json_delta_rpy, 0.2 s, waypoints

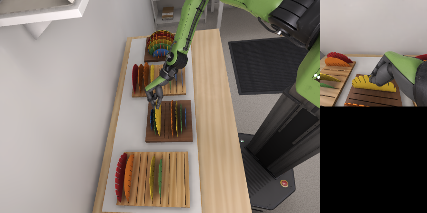R 425 -394 137, 36 50 -79, 73 -67 -10, 0, tips 15 38 124, 17 50 125, 6 44 66, -10 41 59. Base. Camera 560 49 843, -18 -51 -84, -83 54 -15

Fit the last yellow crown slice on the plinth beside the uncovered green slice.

{"arm": {"position": {"x": -0.6, "y": 0.2, "z": -2.2}, "rotation": {"roll": -0.4, "pitch": -0.6, "yaw": 0.0}, "thumb": {"thumb_x": 1.5, "thumb_y": 7.7, "thumb_z": -2.5}, "index": {"index_x": 0.2, "index_y": -1.9, "index_z": -1.0}, "middle": {"middle_x": 0.0, "middle_y": 0.0, "middle_z": -0.1}, "ring": {"ring_x": 0.0, "ring_y": 0.0, "ring_z": -0.1}}}
